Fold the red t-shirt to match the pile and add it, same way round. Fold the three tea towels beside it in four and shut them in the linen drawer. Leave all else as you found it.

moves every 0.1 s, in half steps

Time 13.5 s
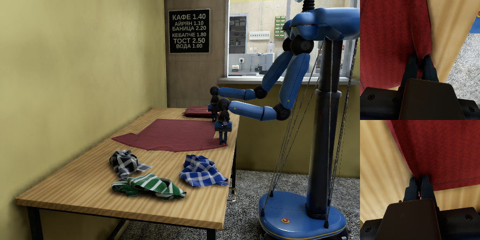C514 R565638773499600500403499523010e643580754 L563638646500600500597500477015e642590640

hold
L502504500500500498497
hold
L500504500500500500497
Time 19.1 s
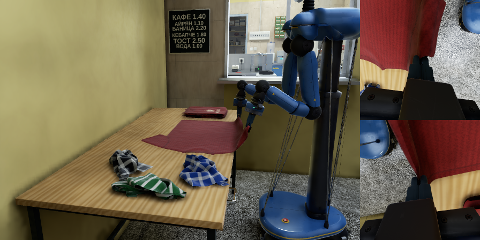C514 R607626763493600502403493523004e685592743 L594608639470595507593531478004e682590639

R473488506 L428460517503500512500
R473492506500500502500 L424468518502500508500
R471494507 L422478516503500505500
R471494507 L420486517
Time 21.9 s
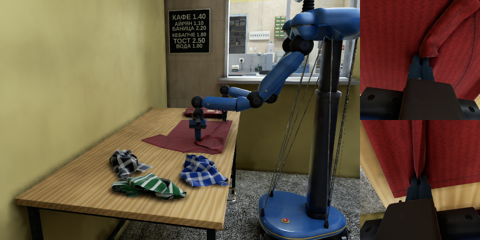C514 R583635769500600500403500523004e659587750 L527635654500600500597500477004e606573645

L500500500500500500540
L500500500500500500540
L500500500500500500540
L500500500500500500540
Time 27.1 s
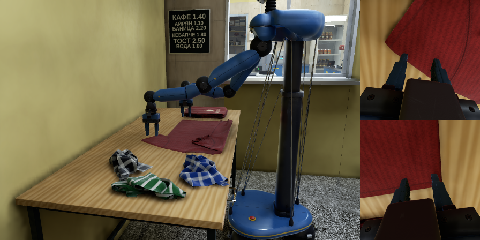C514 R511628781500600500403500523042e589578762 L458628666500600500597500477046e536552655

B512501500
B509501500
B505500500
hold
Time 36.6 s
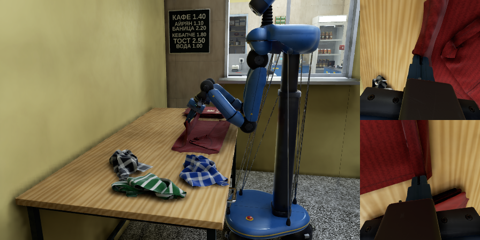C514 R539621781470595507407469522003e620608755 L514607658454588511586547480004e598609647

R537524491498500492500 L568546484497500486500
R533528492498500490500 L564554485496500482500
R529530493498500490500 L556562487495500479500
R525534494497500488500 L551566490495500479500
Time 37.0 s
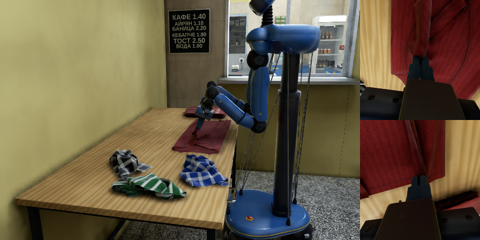C514 R546628779477597505405476523003e626609753 L528619655467594508591534478004e612609646

R521536495497500488500 L541568492495500479500
R518534496497500488500 L533566492495500479500
R512526497498500492500 L521552495496500482500
R506516499499500494500 L512534497495500489500
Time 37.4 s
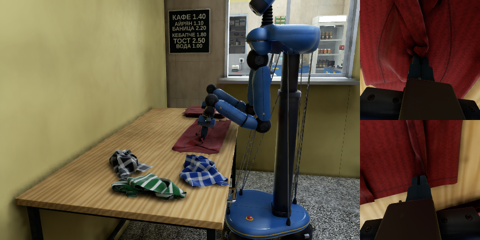C514 R550635778484599504404484523003e628609752 L534632654480598505595521477004e618609645

R502508500 L504516499
L500504500500500498500
hold
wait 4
L500500502
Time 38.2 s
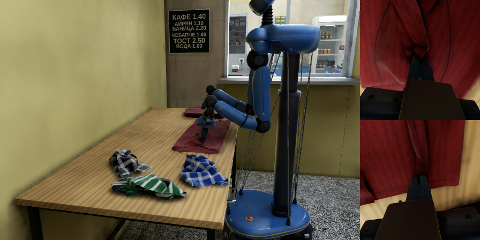C514 R550635778485599503404485523003e628609752 L534633653481598504596519477004e618609645

hold
L500500500
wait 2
R500500500500500500540 L500500500500500500540
R500500500500500500540 L500500500500500500540
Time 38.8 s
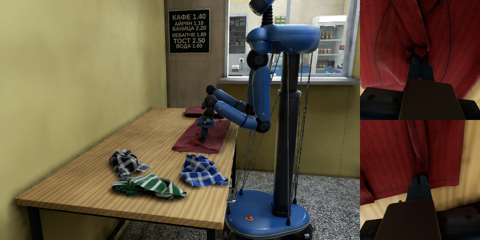C514 R550635778485599503404485523003e628609752 L534634654481598504595519477004e618609645

R500500500500500500540 L500500500500500500540
R500500500500500500540 L500500500500500500540
R500500500500500500534 L500500500500500500532
hold
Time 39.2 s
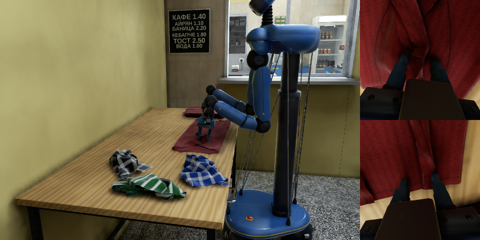C514 R550635778485599503404485523043e628609752 L534634654481598504595519477050e618609645

hold
hold
hold
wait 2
R502498500 L502498500
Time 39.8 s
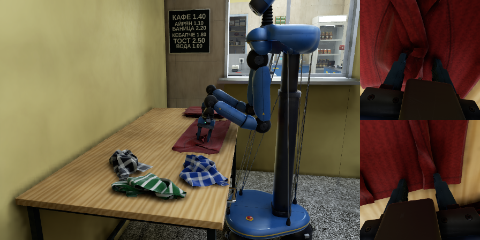C514 R550635778485599503404485523050e628609752 L534634654481598504595519477050e618609645

hold
R504498501 L504500499
R504498501 L504500499
R506498499 L506498499
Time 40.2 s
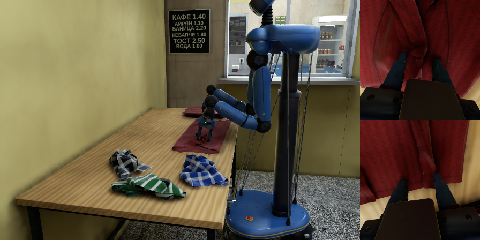C514 R550635778485599503404485523050e628609752 L535634653481598504595519477050e618609645

R507500496 L508498498
R512498497 L510498498
R518498496 L518498496500500502500
R527498494 L527498494
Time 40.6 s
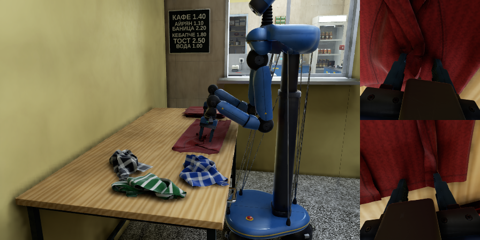C514 R553635777485599503404485523050e631609751 L538633653481598504595520477050e621608645

R531498493 L531496493500500502500
R533496492 L529494493500500502500
R529492493501500504500 L524492496501500504500
R525484494502500508500 L518486498501500504500
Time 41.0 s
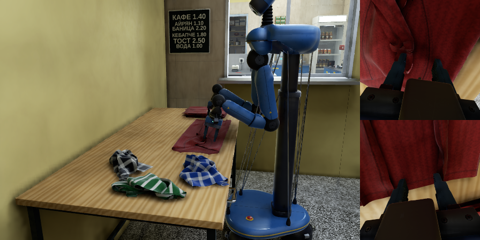C514 R560633775483598504404482523050e638609749 L544632652478597505595522477050e629607645

R523474495502500508500 L516480498501500504500
R521466495502500508500 L514474499501500506500
R516468496501500506500 L510476500
R512478497501500504500 L506482501500500502500
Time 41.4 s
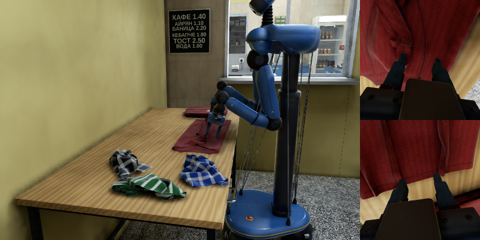C514 R564626774477597505405477522050e643609747 L547626651475597506594526478050e632606645

R506488499 L500488502
L500496500
hold
L500500500
R500498500
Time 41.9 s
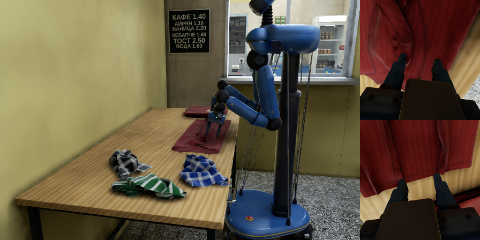C514 R565626774477597505405476522050e643609747 L547626651475597506594526478050e632606645

R500494500 L500496500
R500486500e502486500 L500486500e502486500
R500472500e504470499 L500472500e502470501
R500460500e504460499 L500460500e502460500
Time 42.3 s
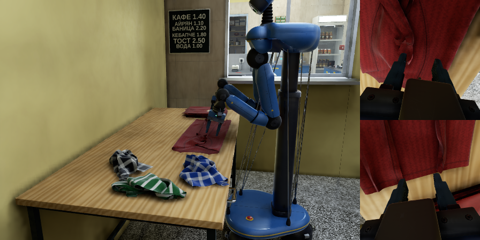C514 R565622774477597505405476522050e643606747 L547622651475597506594526478050e632603645

R500450500e498458500 L500450500e496458501
R500444500e494458501 L500444500e494458501
R500452500e500458500 L500452500e498458500
R500458500e502458500 L500458500e502458500
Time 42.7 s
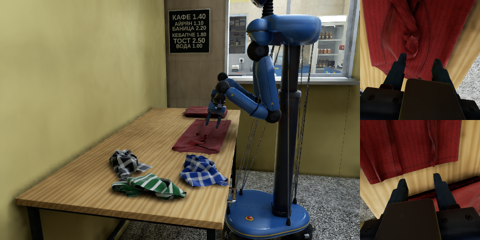C514 R565611774477597505405476522050e642596747 L547611651475597506594526478050e631593645

R500458500e502458500 L500458500e502458500
R500458500e502458500 L502458500e502458501
R500458500e504458499 L500458500e502458501
R502458500e504458499 L500458500e502458500
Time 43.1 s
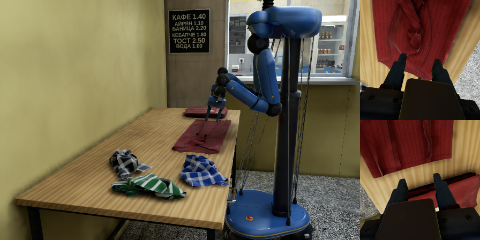C514 R565601774477597505405476522050e642586747 L547602651475597506594526478050e631584645

R500462500e506458499 L500462500e504458501
R500474500e509460496 L500474500e510458500
R500488500 L500488500
hold
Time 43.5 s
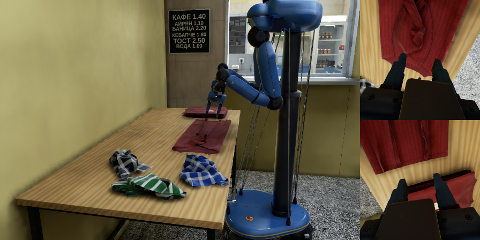C514 R565596774477597505405476522050e643579747 L547596651475597506594526478050e632576645

hold
hold
hold
hold
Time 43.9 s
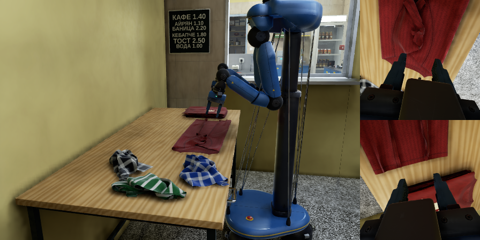C514 R565596774477597505405477522050e643579747 L547596651475597506594526478050e632576645

B498500493
B495499479
B491498464
R504500501501500502500 B487498451
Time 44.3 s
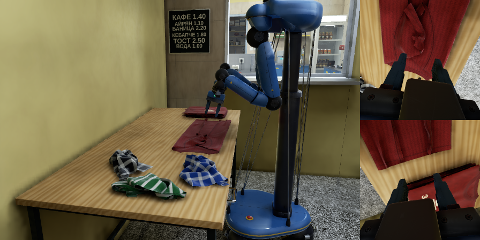C514 R571596778478597507407477528050e648579746 L546596657476597508593525472050e631576645

B485498440
R504498499 B483498433
B483498431
B483498432
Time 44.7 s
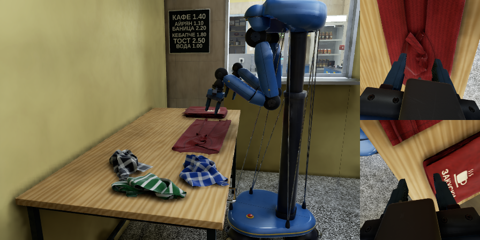C514 R597596789479597511414476546050e666579742 L548596675477597512585526454050e629576647

B484498436
B486498444
B489498455
B493499468
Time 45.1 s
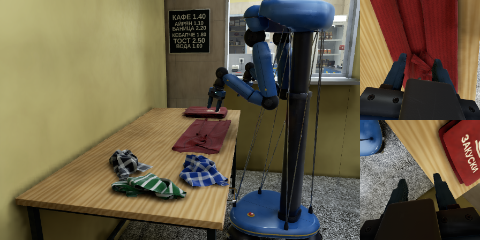C514 R621596794481597515424476560050e680579736 L553596690480597516576526440050e627576648

B496500484
hold
hold
hold
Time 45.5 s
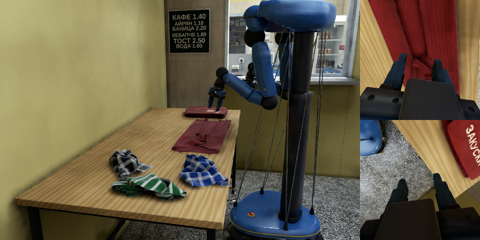C514 R624596794481597516425476562050e682579735 L553596692480597516574526438050e627576649

hold
hold
R499500498500502500490 L499500508500494500490
R492502496497506500500 L492502519500488497500
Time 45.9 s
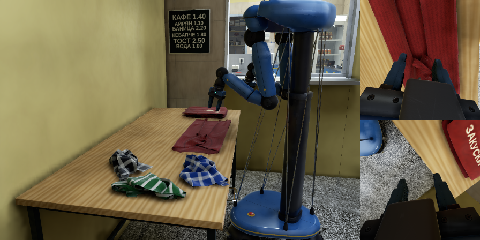C514 R624596794482597516426476562050e682579735 L553596693480597516575526440050e626576649

R483504496496510498500 L485504536501480494500
R479506494495514497500 L481506552501470494500
R476508493493516498500 L479508559501466494500
R476510493492516499500 L478510562502464493500
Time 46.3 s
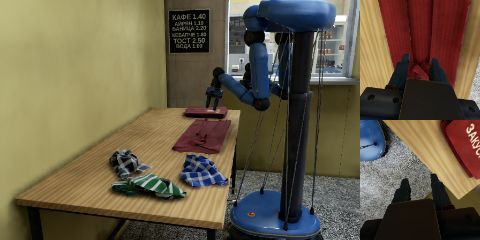C514 R620597793485598514432480570040e680579738 L549597703481597512587522456040e615579652

R478512489492516499500 L481510562502464493500
R477512488494516499500 L483510561501464494500
R474514488494516499500 L483512558502464493500
R474514488493516498500 L483514558501464492500
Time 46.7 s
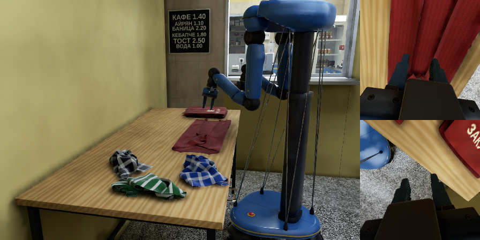C514 R615600790487599510441484579040e678580741 L545600717483598508597518482040e604580661

R476516486493516498500 L483516561501464492500
R476516486493518498500 L486516561502464493500
R476516486493518498500 L487516560502464493500
R477516485492516499500 L486516558501464494500
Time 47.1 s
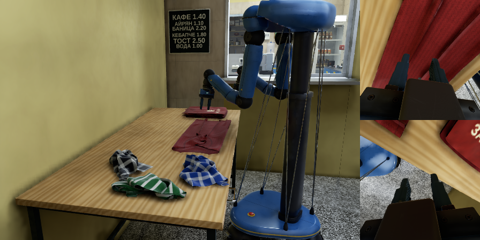C514 R609604788490599507452489587040e675580743 L542604730487599504599512510040e596579672

R476518484492516499500 L487518557501464494500
R476518484493516498500 L489518559502464493500
R475518482496518498500 L490518560503464495500
R473520483496522498500 L490520560502464496500
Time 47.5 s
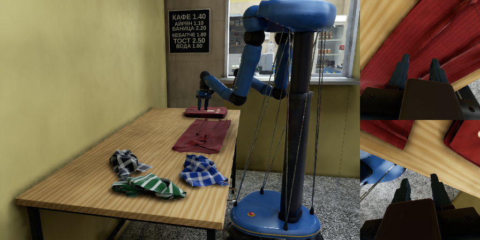C514 R604608784492600503464494593040e672580745 L539608743491600501592508537040e589576682

R473522480496522498500 L491522562502464496500
R471524477497524497500 L489524566502464496500
R468526474499524496500 L491526567502464496500
R468528474497524497500 L492526566502464496500
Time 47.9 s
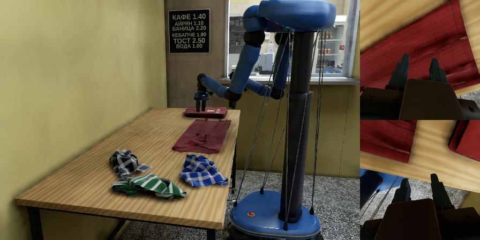C514 R597613779495600502482497598040e669580746 L537614758494600500579505561040e584571693

R470530473497524497500 L491528564502464496500
R473530473497524497500 L494530562502464496500
R474532475499524498500 L497532557502464496500
R477534478497524497500 L498534551502464496500
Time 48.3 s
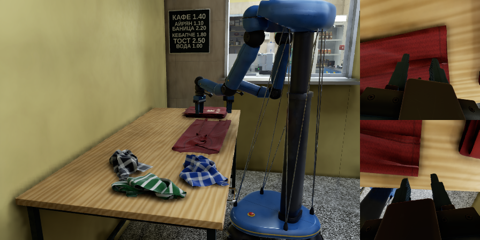C514 R591621773498600501500499600040e665579747 L536621772498600499559502581040e579564704

R482534481497524497500 L500534544503464497500
R486534486499522498500 L502536534502464499500
R490536490499520498500 L503538526502466499500
R494536492498516501500 L504536520502470499500
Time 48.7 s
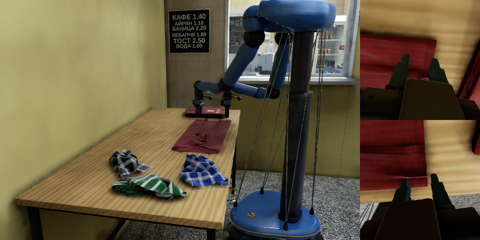C514 R587629770500600500517500598040e663579747 L536629780500600499535501594040e576558711

R498528494498510501500 L505526512500478500500
R499518496500506500500 L502516506501486502500
R499508498 L501508502
R500502500
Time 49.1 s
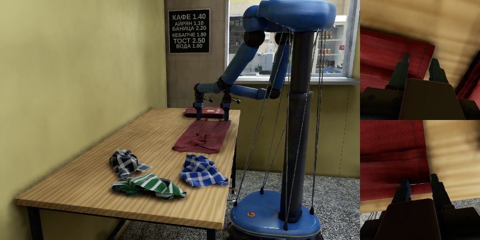C514 R586633769500600500523500597040e663579747 L537633782500600500523500597040e575556714

L500500500500500500500
hold
hold
R498506501498500501500 L500504500
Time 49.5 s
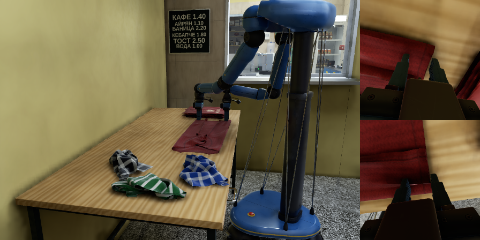C514 R586633769500600500523500597040e663579747 L537634782500600500523500597040e575556714

R498512501 L500510500497500500500
R500514503496502501500 L500512503496500501500
R498512504 L500512503496500501500
R498512504496500501500 L501514502
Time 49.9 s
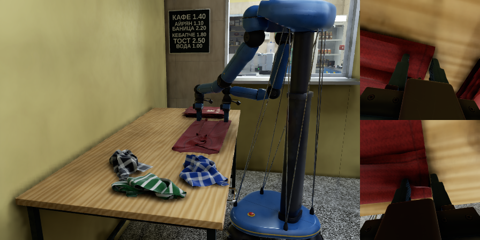C514 R586636770499600498524502597040e663579747 L537636782500600497523503597040e574553717

R498512501496500501500 L500512503497500500500
R500508500
hold
hold
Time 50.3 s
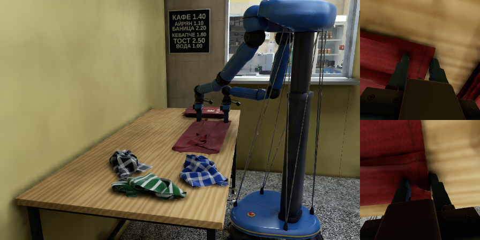C514 R586638770499600496524505597039e662579747 L537637782499600496523504597040e573550719

R500502500500500500497 L502506499500500500497
hold
hold
L500506497499500498497
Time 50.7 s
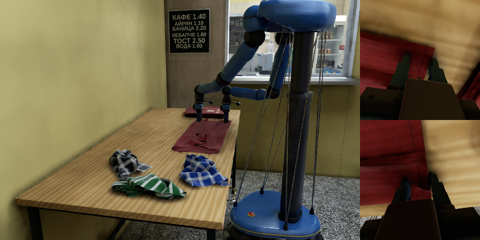C514 R586638770498600495524505597039e662579747 L537637782499600497523504597037e573551719

hold
R501502502502500499497 L500504497499500498497
hold
R500504500500500500497 L500506497498500501497
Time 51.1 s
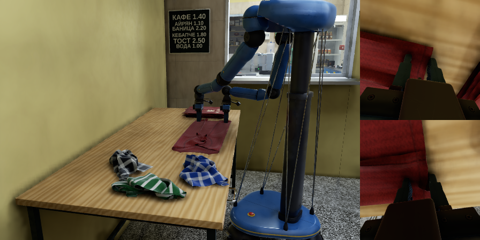C514 R586638770498600496524505597034e662579747 L537637782499600496523504597032e573551719

hold
R501502502502500499497 L500504497499500498497
hold
R501504502502500499497 L500506497499500498497
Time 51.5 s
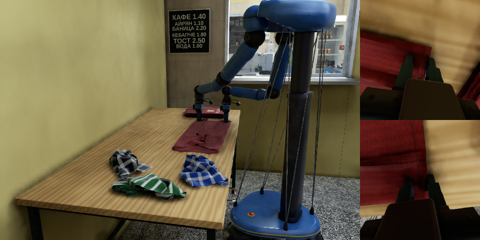C514 R586638770498600496524505597029e662579747 L537637782499600496523504597027e573550719

hold
R501504502500500500497 L500504497500500500497
hold
R500504500499500498497 L500506497500500500497
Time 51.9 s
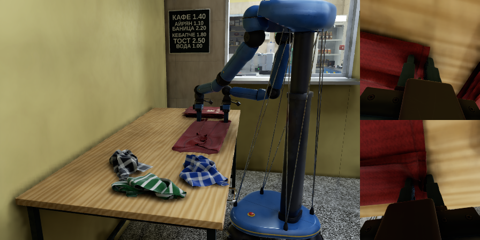C514 R586638770498600495524505597025e662579747 L537637782499600496524504597022e573551719

hold
R500504500502500499497 L500504497499500498497
hold
R501504502502500499497 L500506497497500500497
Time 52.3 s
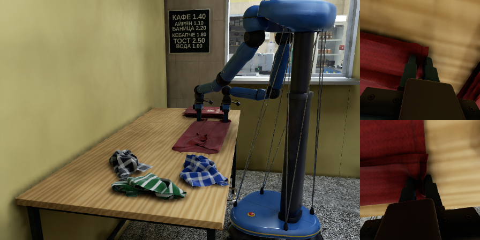C514 R586637770499600495524505597021e662579747 L537637782499600496524504597017e573551719

hold
R501504502500500500497 L502504499500500500497
hold
R501504502502500499497 L500504497499498498497
